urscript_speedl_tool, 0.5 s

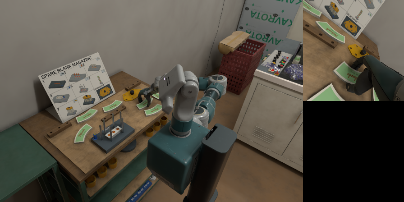R 1 912 1150, 0 100 0, -72 0 69, 48, tips 15 15 124, 24 77 125, 6 78 125, -10 40 65, -21 39 59. Base. Camera 936, 3 61 79, 100 -5 0

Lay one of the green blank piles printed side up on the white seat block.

speedl(in_tool([0.012, -0.003, -0.057, 0.00, 0.00, 0.00]), a=5)
rq_move(171)
set_thumb([0.000, 0.005, -0.001])
set_index([-0.002, -0.010, -0.002])
set_middle([0.000, -0.005, -0.001])
set_ring([0.000, 0.000, -0.009])
set_little([0.001, 0.000, -0.006])
set_base([0.000, 0.000, 0.000])
